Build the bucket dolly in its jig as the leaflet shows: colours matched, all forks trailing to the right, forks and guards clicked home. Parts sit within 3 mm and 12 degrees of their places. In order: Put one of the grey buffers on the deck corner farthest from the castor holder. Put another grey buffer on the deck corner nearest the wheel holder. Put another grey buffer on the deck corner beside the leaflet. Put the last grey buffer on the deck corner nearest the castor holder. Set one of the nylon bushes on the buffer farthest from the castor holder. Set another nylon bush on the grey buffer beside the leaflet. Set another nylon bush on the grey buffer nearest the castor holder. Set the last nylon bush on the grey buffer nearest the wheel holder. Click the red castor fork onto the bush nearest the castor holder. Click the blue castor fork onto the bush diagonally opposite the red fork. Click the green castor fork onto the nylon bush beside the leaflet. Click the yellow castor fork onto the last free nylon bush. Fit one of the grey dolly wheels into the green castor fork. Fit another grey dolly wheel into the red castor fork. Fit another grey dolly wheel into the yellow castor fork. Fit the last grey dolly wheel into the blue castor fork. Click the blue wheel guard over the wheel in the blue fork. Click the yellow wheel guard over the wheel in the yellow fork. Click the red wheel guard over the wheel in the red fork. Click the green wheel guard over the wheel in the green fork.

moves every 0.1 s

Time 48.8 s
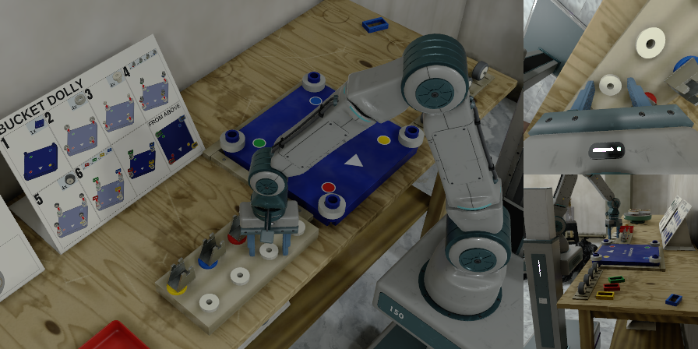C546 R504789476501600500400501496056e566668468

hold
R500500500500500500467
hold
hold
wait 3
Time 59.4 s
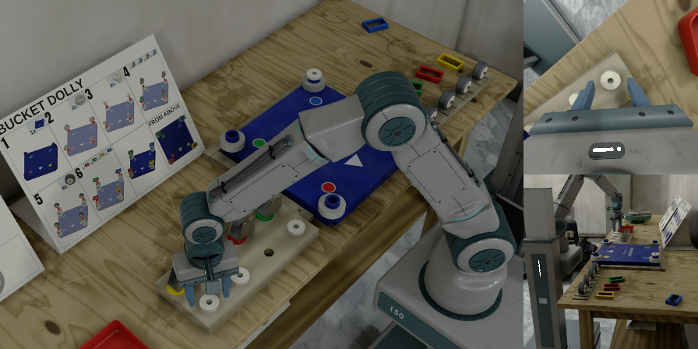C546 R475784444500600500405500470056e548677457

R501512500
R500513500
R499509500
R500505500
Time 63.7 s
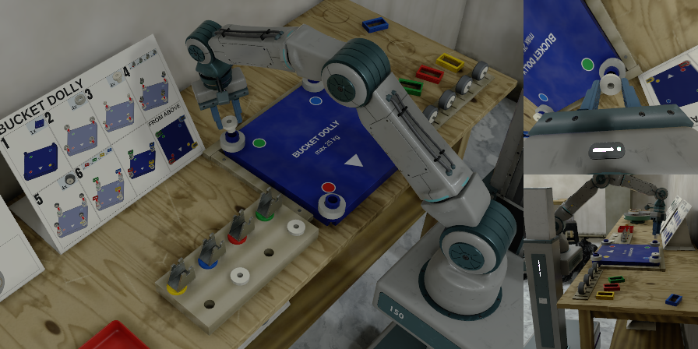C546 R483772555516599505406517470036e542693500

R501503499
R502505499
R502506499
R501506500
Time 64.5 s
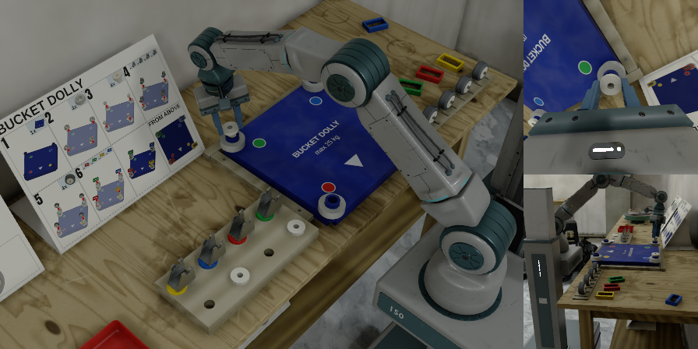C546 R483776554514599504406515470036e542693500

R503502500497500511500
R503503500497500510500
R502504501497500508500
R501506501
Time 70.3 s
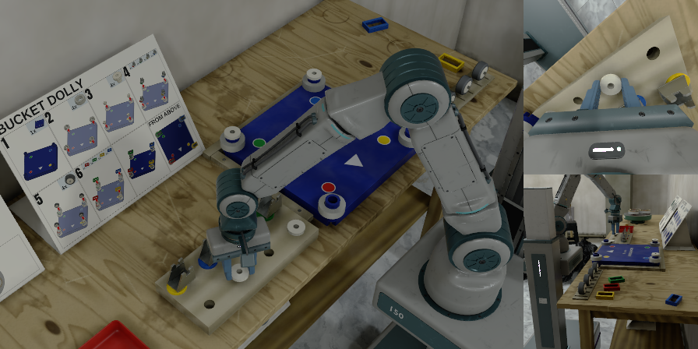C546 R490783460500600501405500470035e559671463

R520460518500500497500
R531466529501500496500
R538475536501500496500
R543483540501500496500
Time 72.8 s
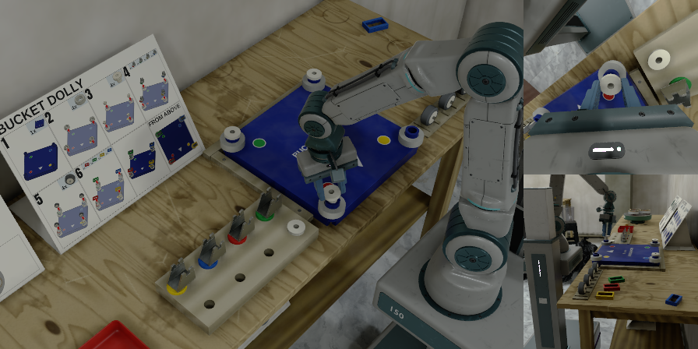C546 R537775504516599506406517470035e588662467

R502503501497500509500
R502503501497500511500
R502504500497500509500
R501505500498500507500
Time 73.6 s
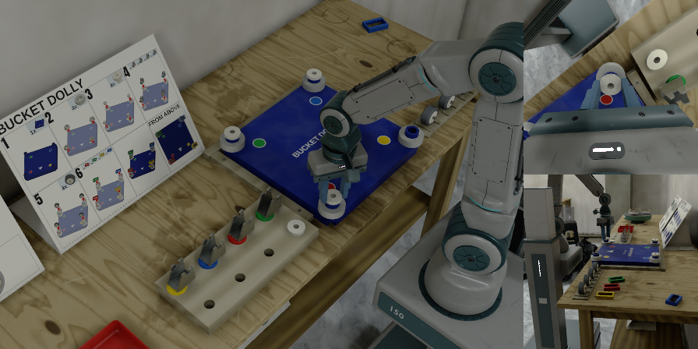C546 R538779505500600501405500470035e592662467

hold
R500501500
hold
hold
R500501500500500500517
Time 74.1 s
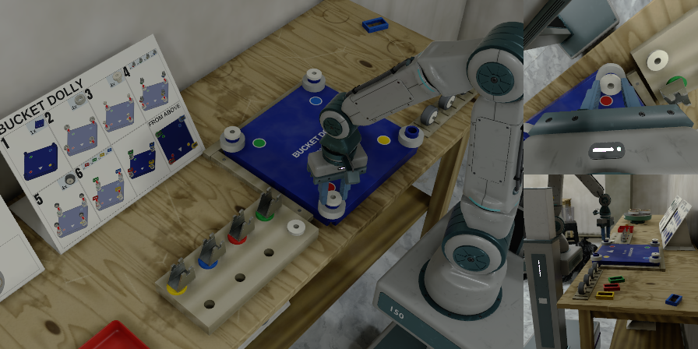C546 R538779504500600501405500470035e592662467

hold
hold
hold
R500496500
R498488499500501500500
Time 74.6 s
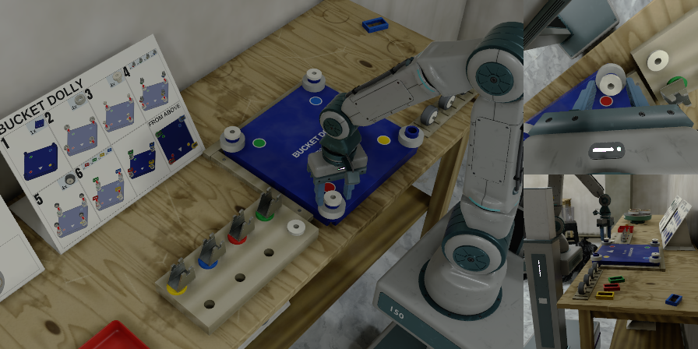C546 R538779504500600501405500470052e592662467

R493481496500503500500
R481481488500507500500
R469488480500511500504
R460500474500514500500
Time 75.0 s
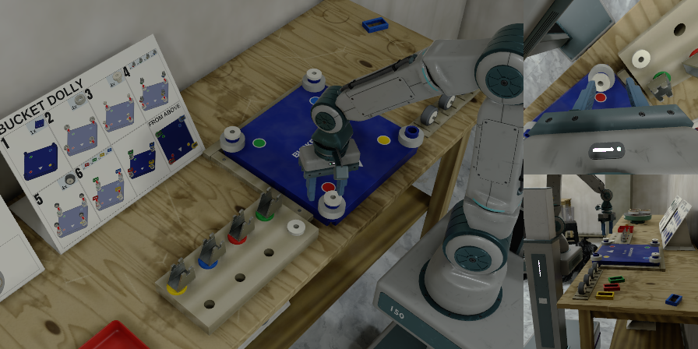C546 R531773500500600501402500478054e593661465

R461511474499514500500
R470522480499511500496
R482526488500508500500
R493523495500504500504
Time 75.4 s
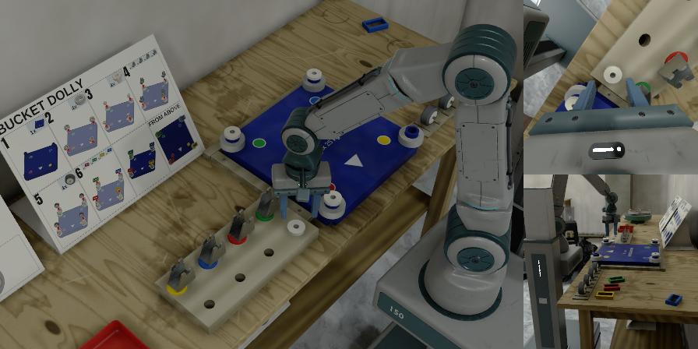C546 R519780492501600500400501494052e581663468

R498514499
R500507500
hold
hold
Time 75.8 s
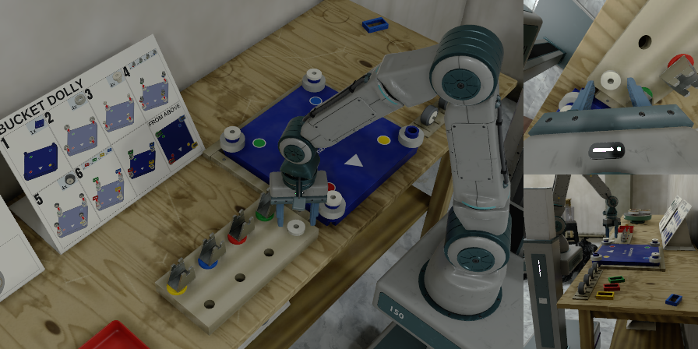C546 R519784491500600500400500495056e578664468

hold
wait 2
R500506501
R500511500
R500513500
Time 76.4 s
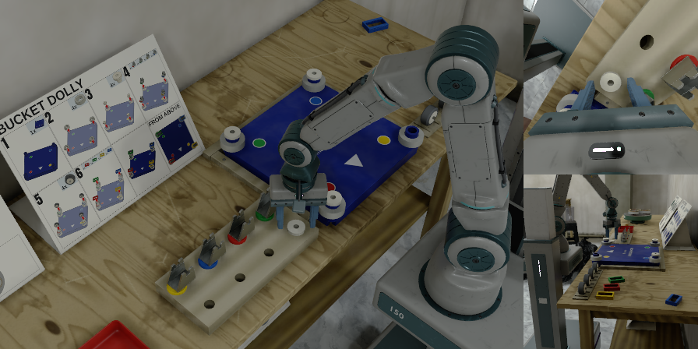C546 R518786492500600500400500495056e576665469

R500510500500500501500
hold
hold
hold
R500500500500500500467
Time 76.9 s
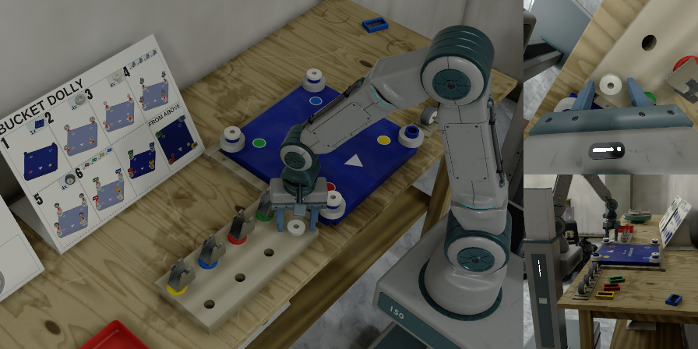C546 R518788492499600500400499495056e574665469

hold
hold
hold
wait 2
R500486500
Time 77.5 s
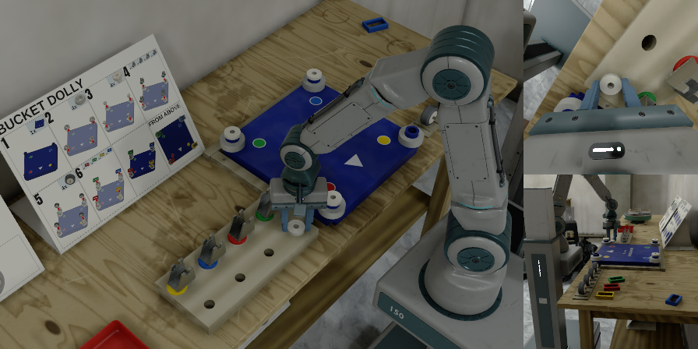C546 R518788492499600500400499495037e574665469

R501471501500501500500
R509459508500505499500
R519458518500509498500
R528464529500512497500
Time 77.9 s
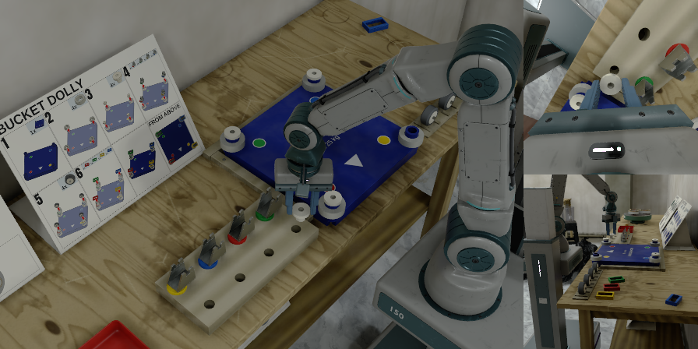C546 R522775495500600500400500501037e586662467

R535472535499513496500
R539481539499514496500
R540485541500513497500
R541489541500512497500
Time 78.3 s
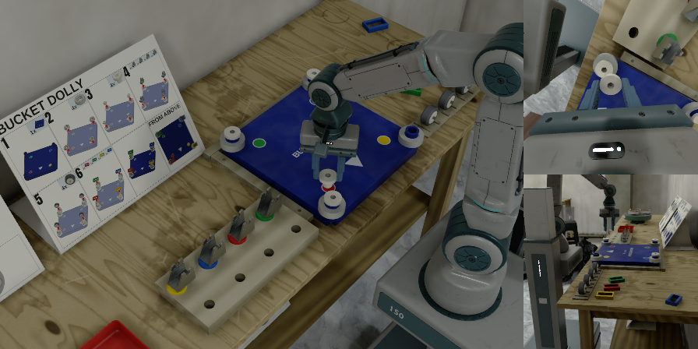C546 R537766510505600499402505520037e595661466

R541491541500511497500
R541494542499511497500
R542495542499511497500
R542497542500511497500
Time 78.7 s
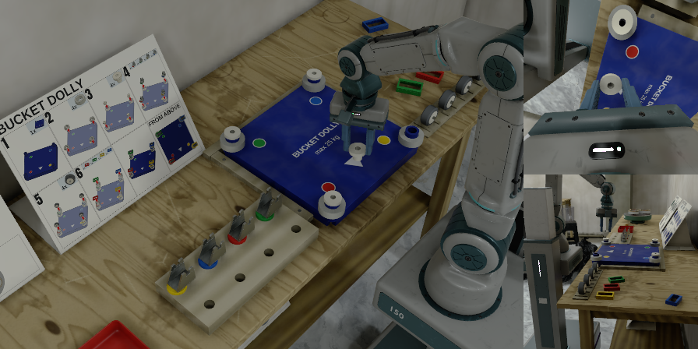C546 R554762527508600496407508535037e596661468

R542499541500511497500
R542501542500511498500
R542503542499511498500
R541506542499513497500e484506528
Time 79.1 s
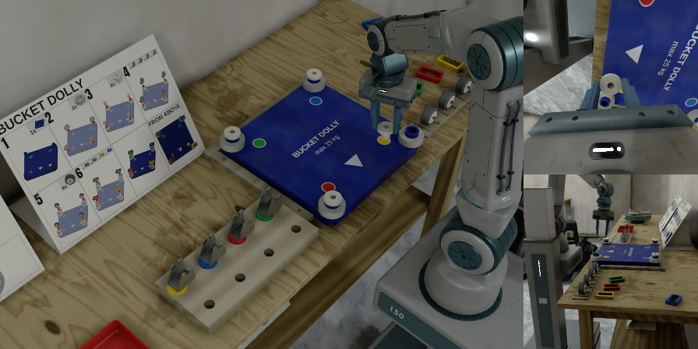C546 R571763543510599494413512548037e592662474

R540509540499514497500
R537514536499514497500
R531517530499513497500
R519516519499509498500
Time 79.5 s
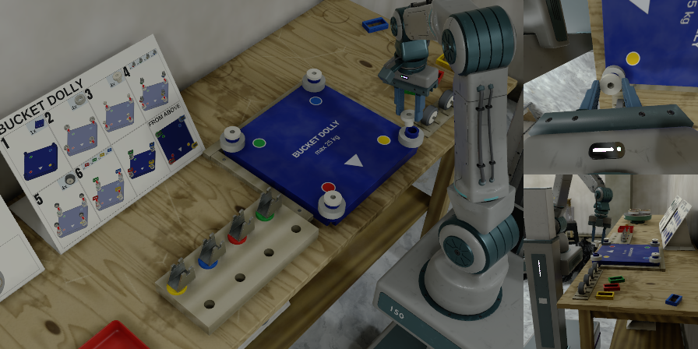C546 R586768558512599489425516564037e585666488

R508513509
R502507501
R500503499
hold
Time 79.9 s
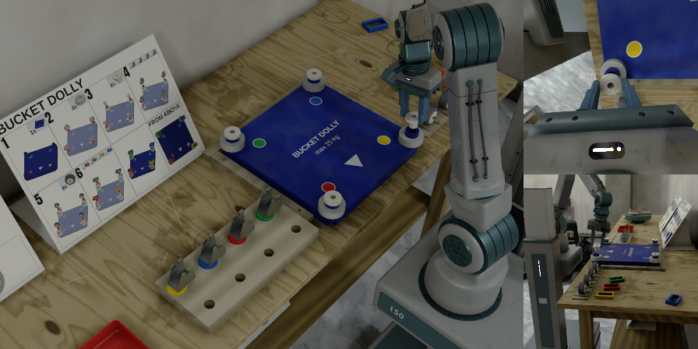C546 R588771560512599489427517566037e583668491

hold
R499500500
R500502500
R500505500
R501506499
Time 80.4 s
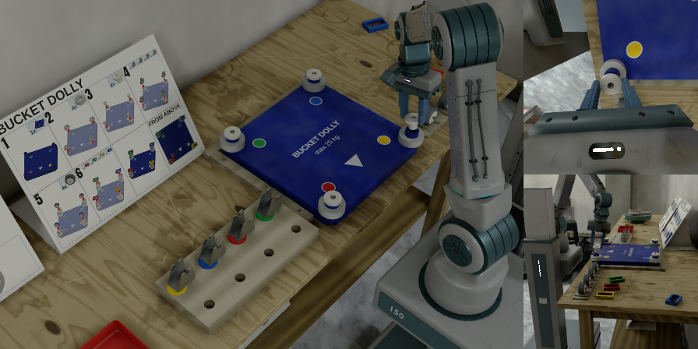C546 R588773560512599489427517566037e583668492

R500506499
R500506500
R499506501
R500505501501500502500
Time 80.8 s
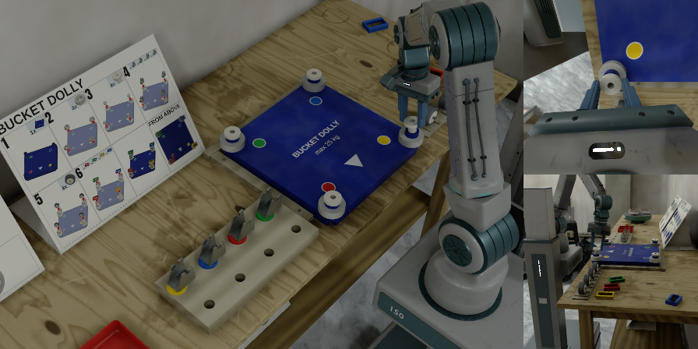C546 R588775560512599489427517566037e582669493

R501504499504501505500
R501503498507501507500
R501504498508500507500
R501505499506499507500
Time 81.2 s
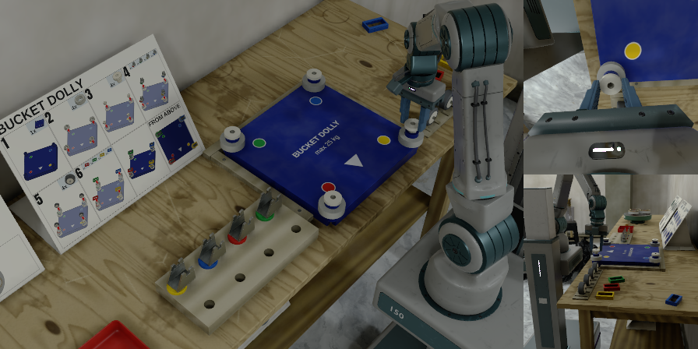C546 R588777559504600497426504567037e586667490

R501505499504500506500
R501505500
R500505499
R500505500
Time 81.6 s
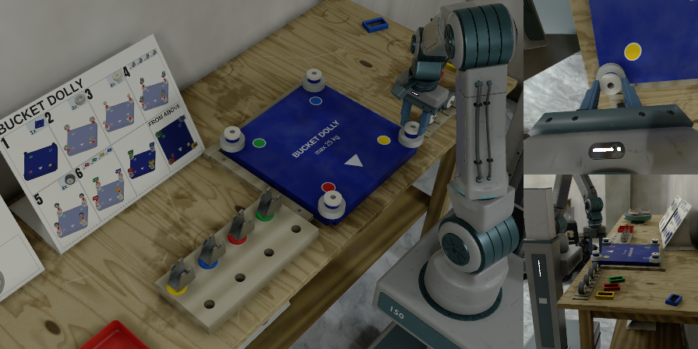C546 R589779559499600500426500567037e588666489

R500504500
hold
hold
R500501500500500500515
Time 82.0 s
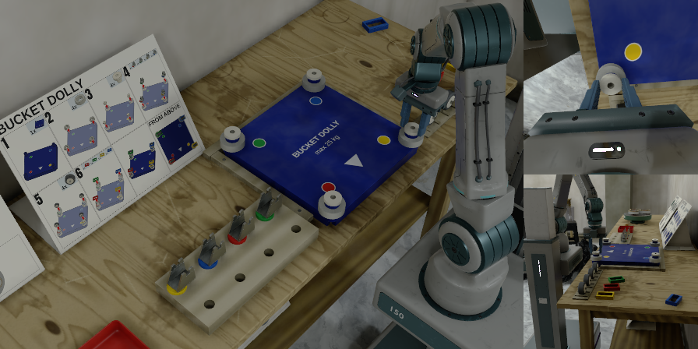C546 R589779559499600500426500567037e587667490

hold
hold
hold
R500499500
R498491499
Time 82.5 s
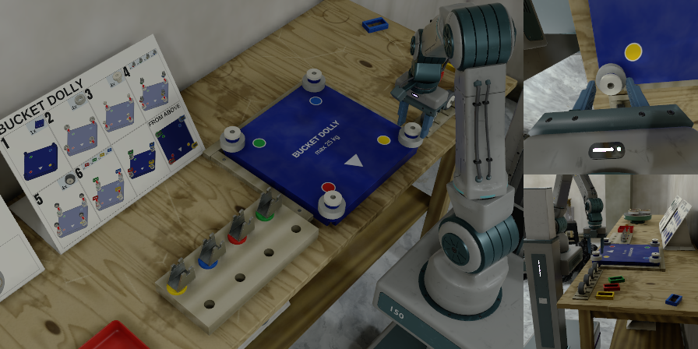C546 R589780559499600500426500567052e587667490

R495482496
R483478487
R470481478
R459485470
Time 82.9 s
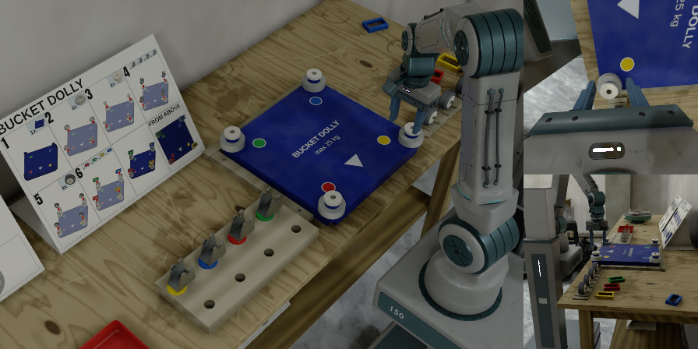C546 R582772555499600500426500567052e590664482

R455489467
R454492466
R454494466
R454495466
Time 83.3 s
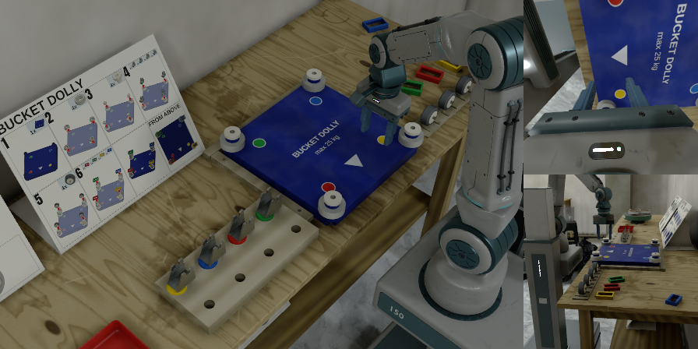C546 R562768540500600500426500568052e593662473

R454496466
R453497466500500500500
R453498466
R453498466
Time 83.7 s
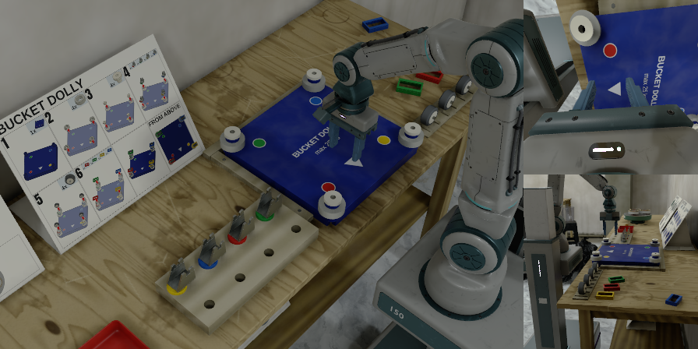C546 R543767526500600501426500568052e593662470

R454499467
R454499467
R454500466
R453501466
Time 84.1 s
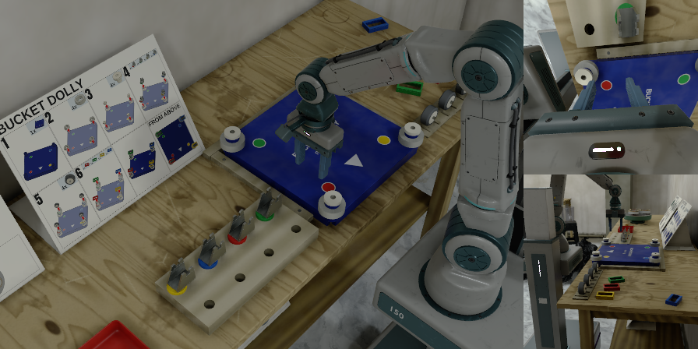C546 R524767513500600501426500568052e587662469

R453502466
R453502467
R454502466500500500500
R454504466
